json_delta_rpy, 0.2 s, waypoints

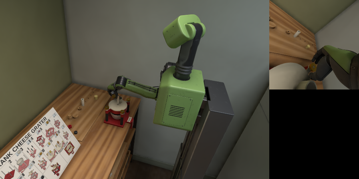R 449 -410 998, -12 -24 -96, 83 -55 3, 38, tips 12 20 124, 23 73 125, 7 73 125, -10 40 66. Base. Camera 125 710 1849, 13 -82 -56, -97 -21 9

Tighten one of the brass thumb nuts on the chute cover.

{"arm": {"position": {"x": -0.3, "y": 1.2, "z": -0.5}, "rotation": {"roll": 0.6, "pitch": -0.6, "yaw": -0.8}, "grip": 0.31, "thumb": {"thumb_x": 2.7, "thumb_y": 3.8, "thumb_z": 0.3}, "index": {"index_x": 0.0, "index_y": -4.5, "index_z": 0.0}, "middle": {"middle_x": 0.0, "middle_y": -5.4, "middle_z": 0.0}, "ring": {"ring_x": 0.0, "ring_y": 0.0, "ring_z": 0.4}}}
